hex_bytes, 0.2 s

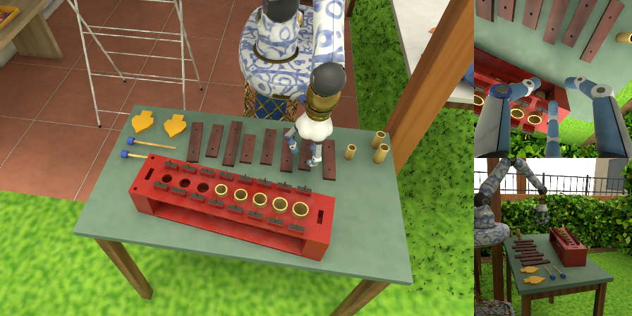R 191 717 571, -1 100 0, 95 1 -31, 45, tips 0 -31 146, 26 15 147, -26 16 146. Base. Camera 901, 0 79 61, 100 0 0

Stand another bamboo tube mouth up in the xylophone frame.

9889DE83E7ED803818AE0800800800800800800800800800800800800
